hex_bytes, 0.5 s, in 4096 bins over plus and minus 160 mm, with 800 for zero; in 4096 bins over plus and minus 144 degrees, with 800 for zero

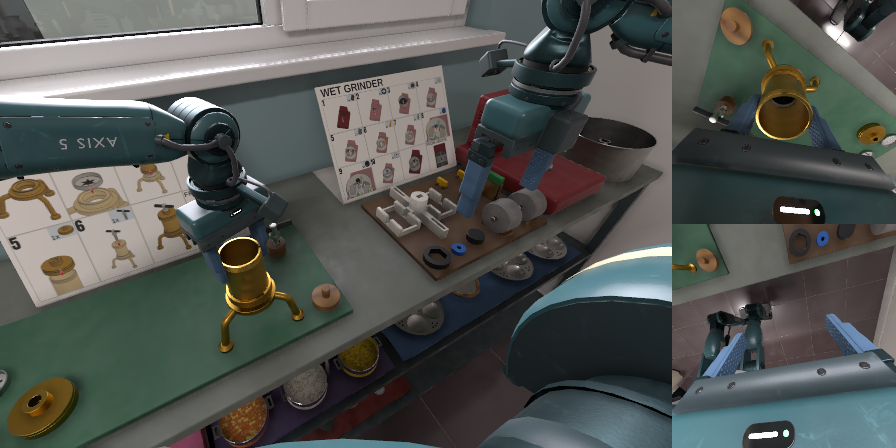R 212 231 328, 0 100 0, 88 0 48, 110. L -145 355 323, 1 100 -1, -66 0 -75, 64. Base. Camera 514, 0 66 75, 100 0 0

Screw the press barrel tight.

8008008008008008000008008008007FF803AC9829800800800
